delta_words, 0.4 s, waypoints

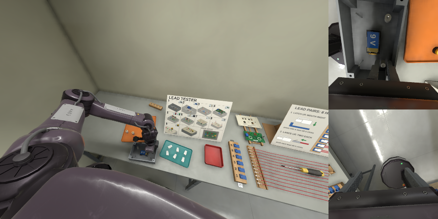R 445 597 -176, 0 100 0, -49 0 -87, 110. L -81 731 285, 0 100 0, 14 0 99, 19. Base. Head 23 49. Camera 757, 0 75 66, 100 0 0

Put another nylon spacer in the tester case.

R right 0 L left 1 up 32 away 1 cw 1 B500500500
